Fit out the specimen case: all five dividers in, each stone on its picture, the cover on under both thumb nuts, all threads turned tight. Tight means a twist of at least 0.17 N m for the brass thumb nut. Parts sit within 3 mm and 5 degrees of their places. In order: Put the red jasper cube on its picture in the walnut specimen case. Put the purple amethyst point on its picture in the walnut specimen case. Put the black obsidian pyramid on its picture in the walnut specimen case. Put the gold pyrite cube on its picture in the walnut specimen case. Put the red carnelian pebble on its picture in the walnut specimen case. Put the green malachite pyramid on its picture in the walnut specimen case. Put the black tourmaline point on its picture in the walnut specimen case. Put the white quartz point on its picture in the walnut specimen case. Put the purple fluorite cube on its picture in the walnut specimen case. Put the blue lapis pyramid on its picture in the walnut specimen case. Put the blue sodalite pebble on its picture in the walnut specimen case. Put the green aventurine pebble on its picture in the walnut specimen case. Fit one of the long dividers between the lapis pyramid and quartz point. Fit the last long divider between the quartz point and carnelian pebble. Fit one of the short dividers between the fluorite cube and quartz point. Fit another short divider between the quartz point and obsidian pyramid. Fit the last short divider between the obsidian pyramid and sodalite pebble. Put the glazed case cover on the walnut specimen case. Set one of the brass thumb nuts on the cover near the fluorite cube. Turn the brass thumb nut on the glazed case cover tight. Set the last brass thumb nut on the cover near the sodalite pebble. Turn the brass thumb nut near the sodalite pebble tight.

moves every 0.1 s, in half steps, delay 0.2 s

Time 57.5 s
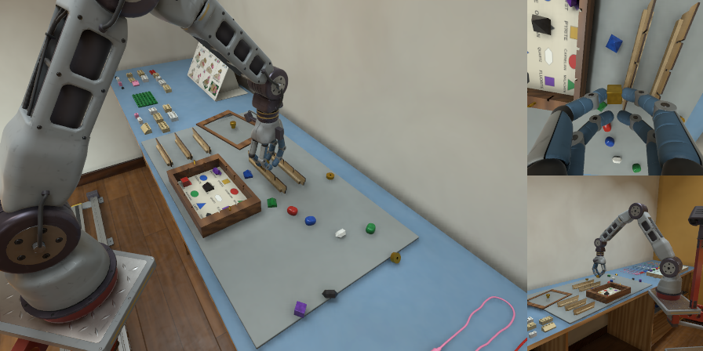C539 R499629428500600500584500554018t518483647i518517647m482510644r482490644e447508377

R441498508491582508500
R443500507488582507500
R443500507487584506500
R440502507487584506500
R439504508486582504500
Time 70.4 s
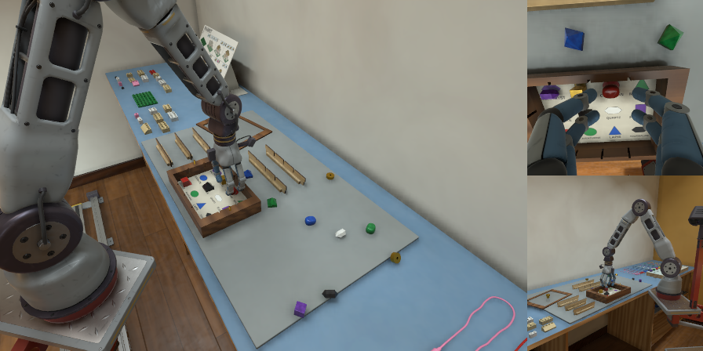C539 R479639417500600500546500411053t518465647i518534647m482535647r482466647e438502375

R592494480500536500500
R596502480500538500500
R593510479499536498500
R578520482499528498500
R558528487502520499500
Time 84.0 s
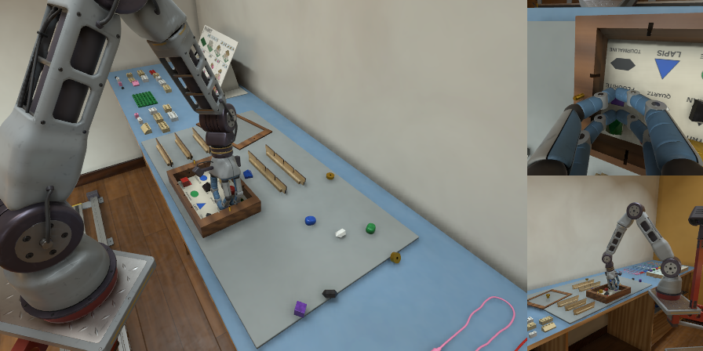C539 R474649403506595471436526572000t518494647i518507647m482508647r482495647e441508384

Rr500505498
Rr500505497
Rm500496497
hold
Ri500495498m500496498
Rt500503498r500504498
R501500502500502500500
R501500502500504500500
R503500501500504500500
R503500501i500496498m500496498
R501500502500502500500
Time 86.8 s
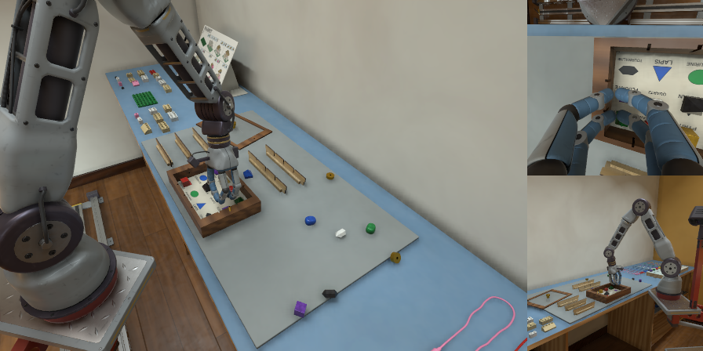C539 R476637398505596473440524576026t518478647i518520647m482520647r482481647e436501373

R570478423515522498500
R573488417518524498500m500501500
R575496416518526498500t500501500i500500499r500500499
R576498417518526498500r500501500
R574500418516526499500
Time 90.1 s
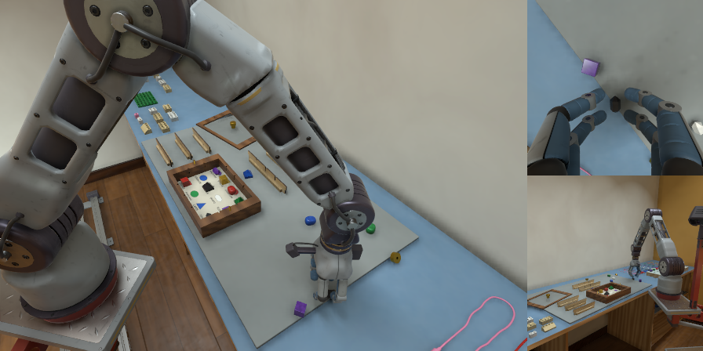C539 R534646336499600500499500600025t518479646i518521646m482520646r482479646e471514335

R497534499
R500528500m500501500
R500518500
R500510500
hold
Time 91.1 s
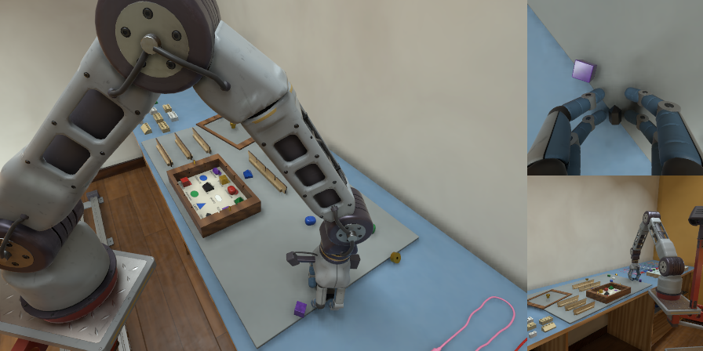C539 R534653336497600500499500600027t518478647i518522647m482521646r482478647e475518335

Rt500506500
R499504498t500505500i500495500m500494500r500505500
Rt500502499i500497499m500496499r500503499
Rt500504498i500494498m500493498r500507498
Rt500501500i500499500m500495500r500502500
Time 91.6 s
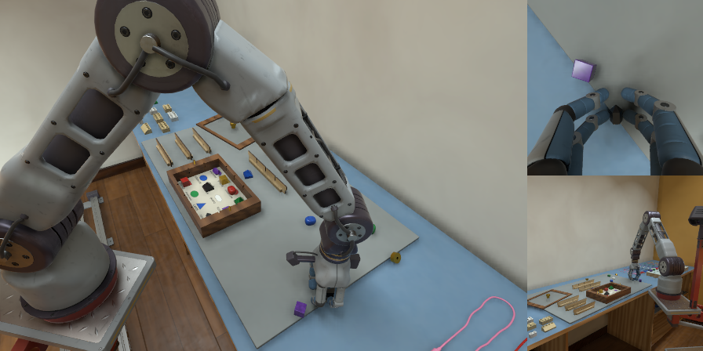C539 R534653336498600500499500600014t518485647i518515647m482519647r482484647e475518335

Rt500500501m500495500r500502500
Rm500494500
Rt500499500m500494499
Rm500493499r500503499
Rm500493499
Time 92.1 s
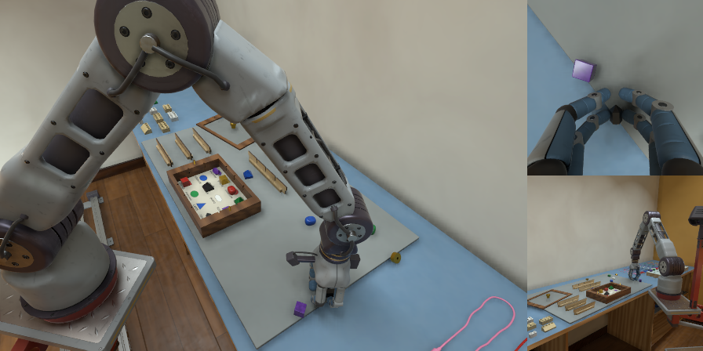C539 R534653336498600500499500600011t518486647i518514647m482517647r482484647e475518335

Rm500492499r500504498
R499502498
R499494498m500492498r500505498
R499480498m500492498
R496458505500502500500r500506498
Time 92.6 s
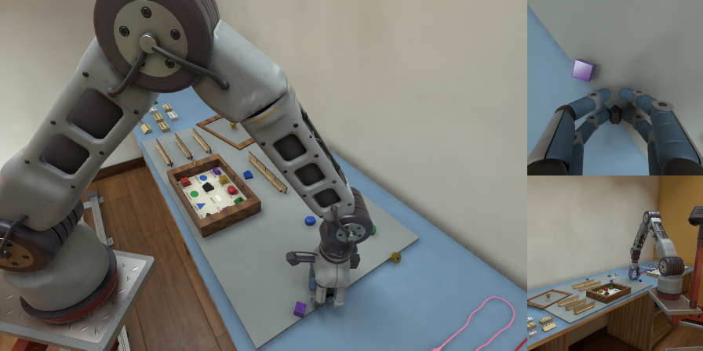C539 R534653336498600500499500600011t518486647i518514647m482516648r482483647e475517335

R490434511500506500500m500492497r500507498
R480426517500512500500r500508498
R469432529500516500500
R452448544500520500500m500492497r500509497
R436466559498526501500
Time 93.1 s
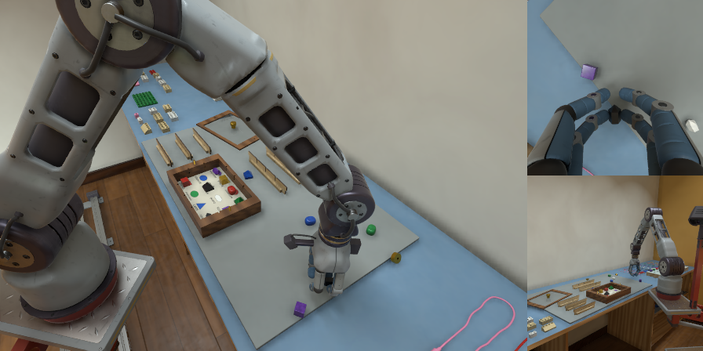C539 R529637340498600500507500600011t518486647i518514647m482515647r482483647e464508337

R426482570498530501500m500492496r500510496
R422492575500532500500r500510496
R419498574500534500500m500491496r500511496
R419500574500536500500
R419500574500536500500m500490496
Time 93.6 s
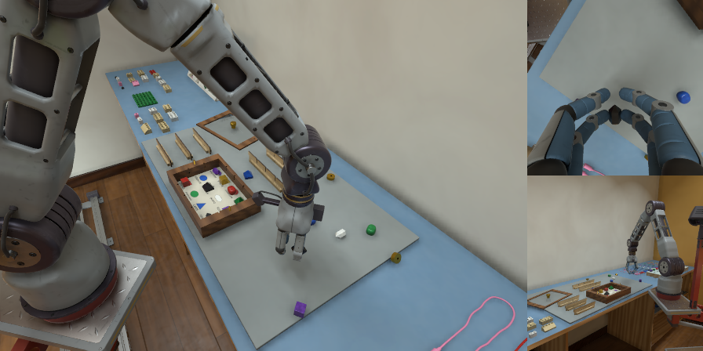C539 R510632358498600500534501594011t518486647i518514647m482516647r482484647e449499345

R421500573500534500500r500511496
R421500573500534500500
R420500576500534500500m500489496r500512496
R419500574500534500500
R421502573500534500500r500513496
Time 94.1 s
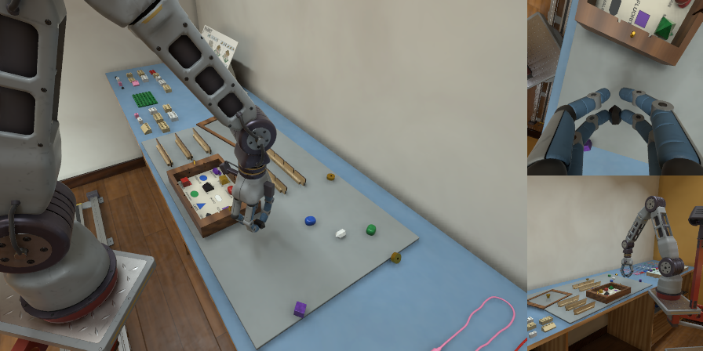C539 R490632376499600500560501580011t518486647i518514647m482515647r482484647e436495352

R422506572500532500500
R424516571500528500500m500488496
R437530561502524499500
R454546543503518501500r500513495
R472552527501510502500m500487495
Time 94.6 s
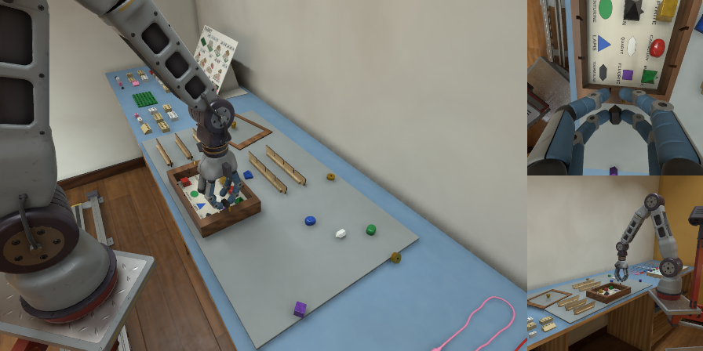C539 R469634396500600499580500560011t518486647i518514647m482516647r482485647e429494361

R485544514r500514495
R494528506m500486495
hold
R500502500
R500500500
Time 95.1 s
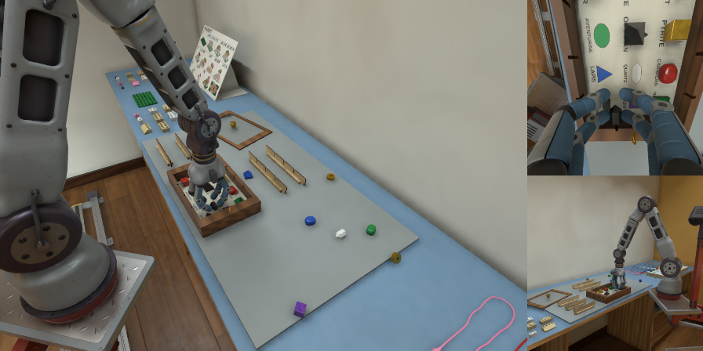C539 R463645401500600500584501554011t518486647i518514647m482516647r482485647e433498369

Rm500485494
Rr500515494
Rm500484494
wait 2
R499510498
R499520498500502500500m500483493
R499522498r500516494
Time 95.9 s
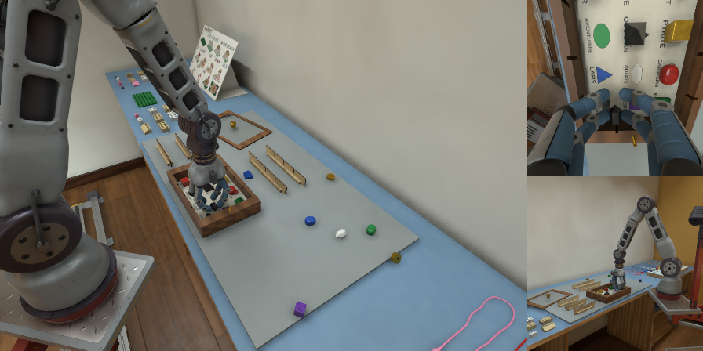C539 R463646401500600500584500554011t518486647i518514647m482516647r482485647e434499369

R500520500
R500516500r500516493
R500510500m500482493
hold
Rr500517493
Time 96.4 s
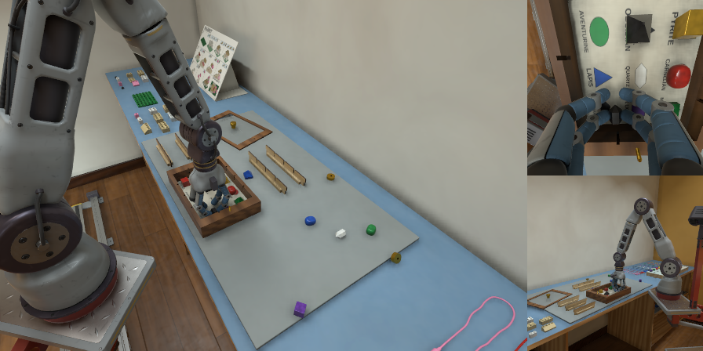C539 R463650401500600500584500554011t518486647i518514647m482516647r482485647e437501373

hold
Rm500481492
Rt500498500i500502500m500483492r500515493
Rt500495500i500506500m500487493r500511494
Rt500494500i500506500m500489493r500510494
Rt500496500m500490494r500509494
Rm500491495r500509495
Rm500492496r500508496
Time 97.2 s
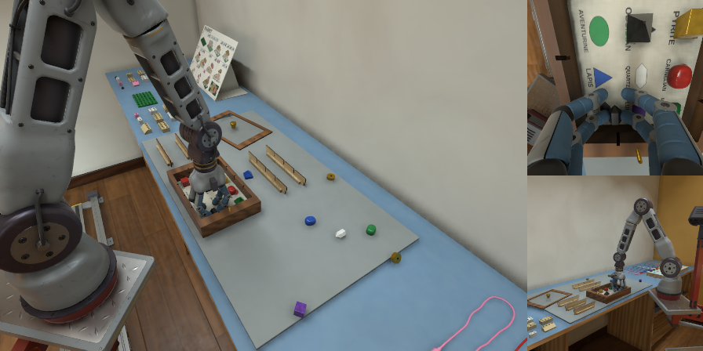C539 R463650401500600500584500554023t518480647i518519647m482515645r482484645e437501373

Rm500493497r500508497
Rm500494498r500507498
Rm500494499
Rm500495499r500506498
Rm500496500r500505499
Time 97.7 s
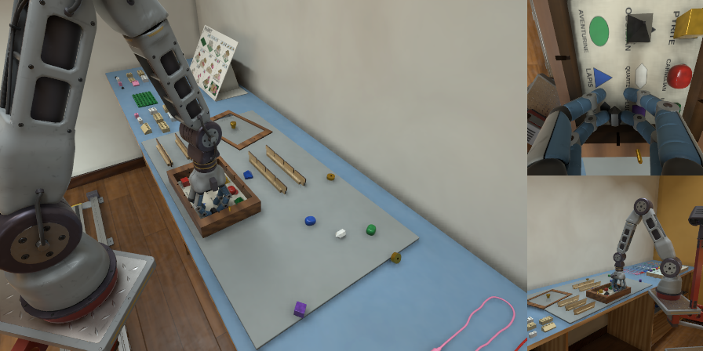C539 R463650401500600500584500554024t518480647i518520647m482515644r482483645e437501373

Rm500496499
Rm500497500r500504500
Rr500503500
Rm500498500r500502500
Rm500498499
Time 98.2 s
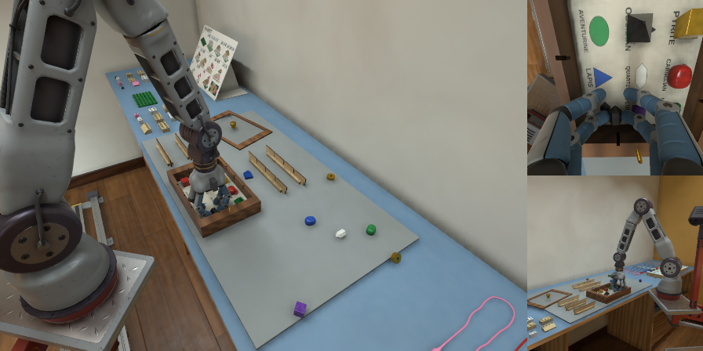C539 R463650401500600500584500554024t518480647i518520647m482517646r482484646e437501373

Rm500499499r500501499
Rm500500499
Rr500499500
Rm500501500
hold
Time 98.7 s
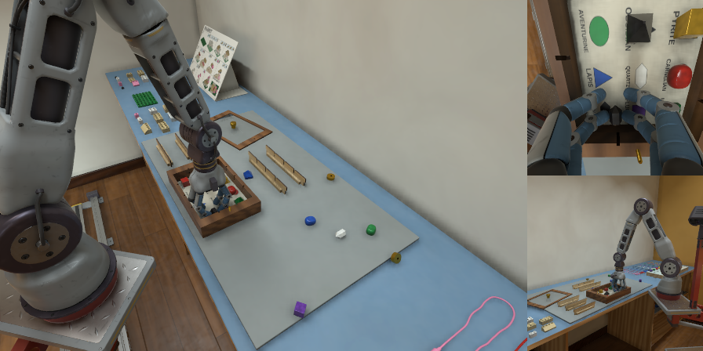C539 R463650401500600500584500554024t518480647i518520647m482518646r482483646e437501373

Rm500502501r500498501
hold
hold
R500492500r500499500
R500482500m500501500r500499500
R500472500
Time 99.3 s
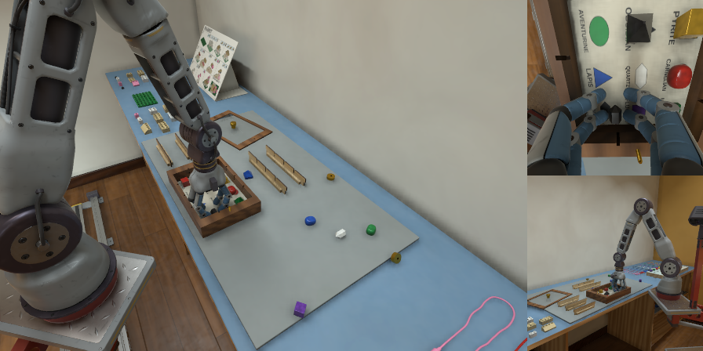C539 R463650401499600500584500554024t518480647i518520647m482519646r482481647e437501372

R500466500
R500468500
R500478500
R500490500
R500496500
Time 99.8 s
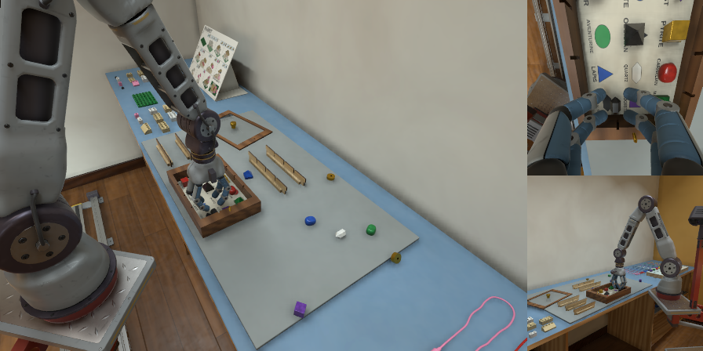C539 R463642401500600500584500554024t518480647i518520647m482520646r482480647e432497367

hold
hold
R507502503495476496500t500502500i500498500m500499500r500502500
R512504504489452490500t500505500i500495500m500495500r500505500
R514504503485438488500i500495500
R513504501484432489500t500505500i500495500m500495500r500505500
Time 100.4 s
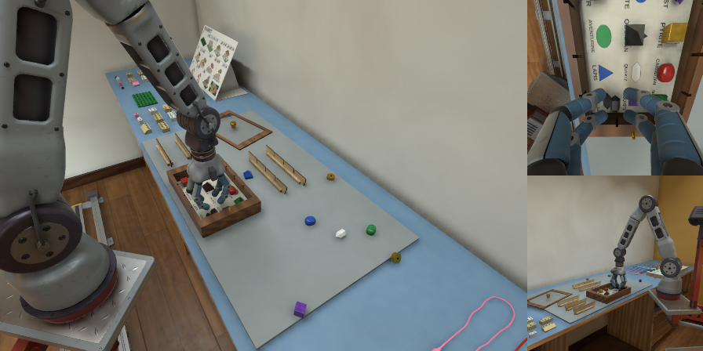C539 R464642401502600498577500563022t518481647i518519647m482520646r482481647e431498368

R512504504481430488500t500505500i500495500m500495500r500505500
R512504504481430488500t500505500i500495500m500495500r500505500
R511504503481430488500t500505500i500495500m500495500r500505500
R510506501479432489500t500505500i500495500m500495500r500505500
R511506503479432489500t500505500i500495500m500495500r500505500
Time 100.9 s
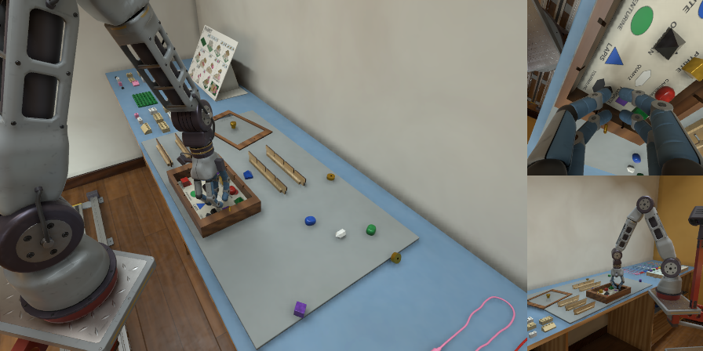C539 R468643401520597487518509598005t518490647i518511647m482511647r482489647e429499374

R511506503479434492500t500505500i500494500m500495500r500505500
R513510501481440496500t500501499i500498499m500498499r500502499
R517516501484452501500t500504498i500493497m500494497r500506497
R514522500491472501500t500505498i500493497r500507497
R509524499m500494498r500506498
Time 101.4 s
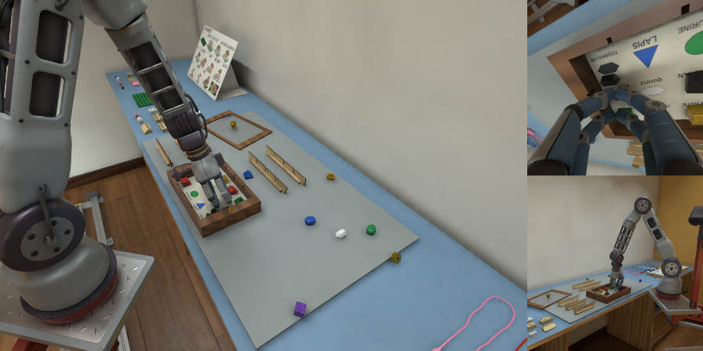C539 R472646402533593485464527589000t518494646i518507647m482507646r482494646e430501379

R498514497
R491504494
R489500493
R489500493
R486500492
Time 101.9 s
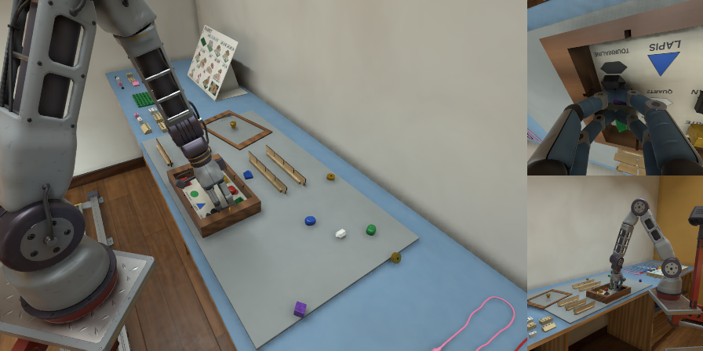C539 R472649401534593486460528587000t518495647i518507647m482507646r482494647e431503381

R486500492
R489500493
R489500493
hold
hold
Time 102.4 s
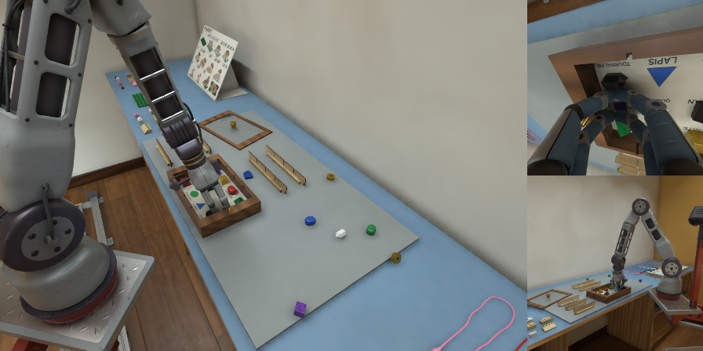C539 R468649399534593486461528588000t518495647i518507647m482507646r482494647e429502380

R500500500
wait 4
R497500499
R496500498
R496500498
R497500499
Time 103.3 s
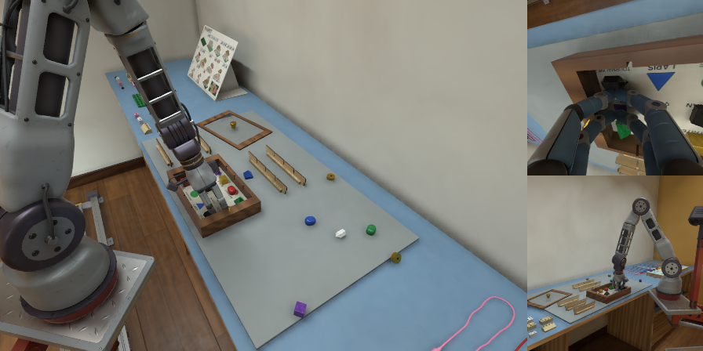C539 R467649398534593486461528588000t518495647i518507647m482507646r482494647e429502380

hold
hold
R504494502
R508484505
R510472505
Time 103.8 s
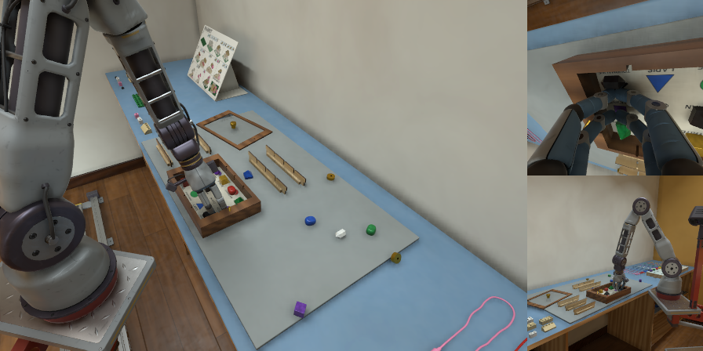C539 R467648399534593486461528588000t518495647i518507647m482507646r482494647e429502380

R509466506
R507468503
R504478502
R502488503
R501496502
